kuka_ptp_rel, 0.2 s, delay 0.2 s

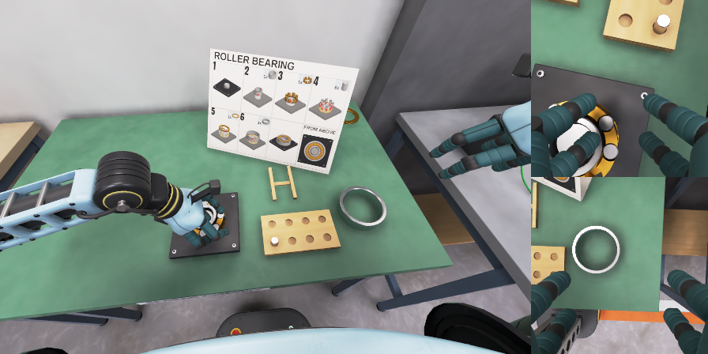R joints 78 108 -43 136 110 -96 119, 322 -358 281, 31 2 -95, 6 -100 0, 78, tips 19 -48 131, 19 47 131, -19 47 131, -19 -47 131. L joints 63 61 -72 139 -103 71 -92, 335 88 91, 9 -40 -91, -98 -22 0, 37, tips 18 27 131, 19 -27 131, -19 -25 130, -19 25 130. Torso joints 706. Base. Camera 125 -6 538, 59 -6 -80, -9 -100 0

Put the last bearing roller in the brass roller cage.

R: PTP_REL {A1 0.06, A2 0.06, A3 0.03, A4 0.07, A5 0.07, A6 -0.02, A7 0.02}
R: GRIP(78.6)
L: PTP_REL {A1 0.30, A2 -11.68, A3 -3.20, A4 -4.13, A5 -6.18, A6 3.46, A7 10.37}
